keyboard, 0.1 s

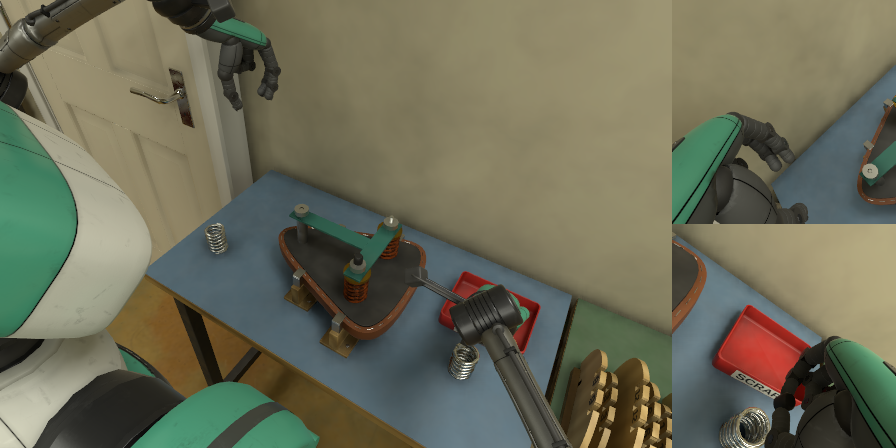R 241 602 387, 3 100 4, 61 -5 79, 4, tips 18 33 106, 19 59 108, 6 44 64, -10 42 57, -22 41 52. L -126 318 626, 0 100 1, -68 0 -73, 40, tips 15 -20 124, 24 -74 125, 6 -75 125, -10 -40 66, -22 -39 59. Base. Camera 1514, 2 69 73, 100 -2 0

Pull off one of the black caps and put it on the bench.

R> d9 f15 s14 e1 x4
